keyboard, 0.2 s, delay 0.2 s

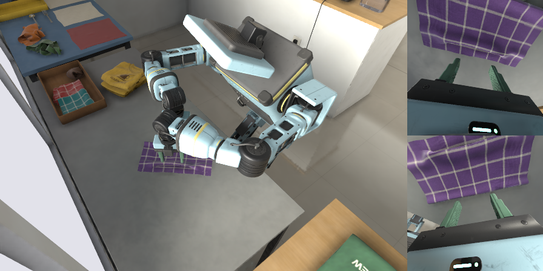R -114 868 747, -2 100 0, -100 -2 5, 67. L -124 865 616, 1 100 -1, 100 -1 -5, 67. Base. Camera 954, 0 76 65, 100 0 0

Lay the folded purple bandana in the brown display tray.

R> f9 L> a1 f10
